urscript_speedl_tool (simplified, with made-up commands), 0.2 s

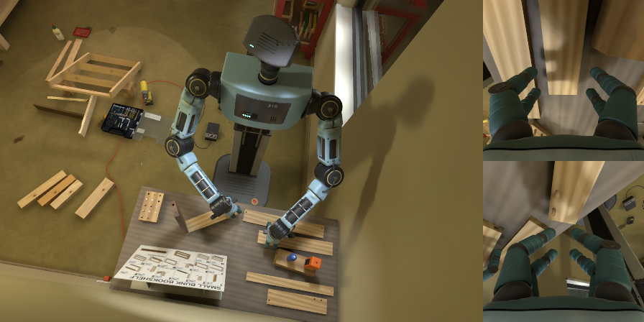R 68 1342 346, 29 93 23, -59 -2 80, 21, tips 19 -19 131, 19 18 131, -19 18 131, -19 -18 131. L 253 1383 208, 0 100 0, -15 0 -99, 75, tips 19 46 131, 19 -45 131, -19 -46 131, -19 46 131. Base. Camera 1441, 7 91 40, 100 -8 0

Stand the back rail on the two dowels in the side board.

right: speedl(in_tool([0.000, 0.000, 0.000, 0.00, 0.00, 0.00]), a=5)
right: rq_move(207)
right: set_thumb([0.000, 0.000, 0.000])
right: set_index([0.000, 0.000, 0.000])
right: set_middle([0.000, 0.000, 0.000])
right: set_ring([0.000, 0.000, 0.000])
left: speedl(in_tool([0.000, 0.009, 0.083, 0.00, 0.04, 0.04]), a=5)
left: rq_move(83)
left: set_thumb([0.000, 0.000, 0.000])
left: set_index([0.000, 0.000, 0.000])
left: set_middle([0.000, 0.000, 0.000])
left: set_ring([0.000, 0.000, 0.000])
set_base([0.000, 0.000, 0.00])
